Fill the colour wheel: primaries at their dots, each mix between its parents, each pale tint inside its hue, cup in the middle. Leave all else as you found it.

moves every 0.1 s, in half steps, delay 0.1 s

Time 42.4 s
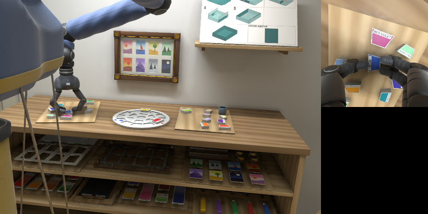C516 R397612590500600500404500472025t500475658i515522660m485522660e494484575

R499482498500498500500t500504498i500497499
R500470497500494500500m500497499
R509466495500482500500
R525470490500460500500t500505498i500496499m500496499e526464494
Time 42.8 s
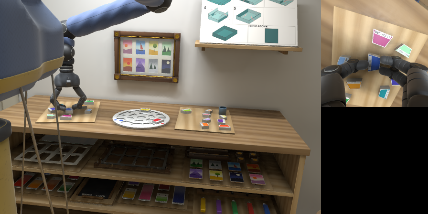C516 R397607589500600500406500467025t500475658i515522660m485522660e496480575

R543478486500436500500
R554488484502416499500t500506497i500495498m500495498
R560496482500408497500
R562498480499404498500e549466478
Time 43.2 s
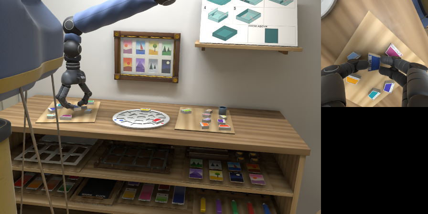C516 R408604587500600501437501422024t500475659i515522660m485522660e505473572

R562498480499406498500e552466475
R560496482500408500500e552468472
R560498482500408500500e550468472
R558496483500408500500
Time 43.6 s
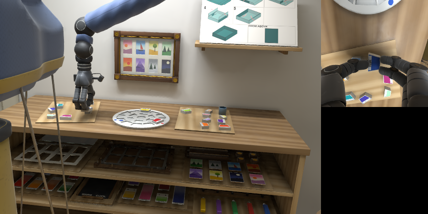C516 R421605583500600500499500400024t500475659i515522660m485522660e515465567

R558498483500410497500
R558498483500410497500
R558498483500410500500
R558496483500410500500e546470468
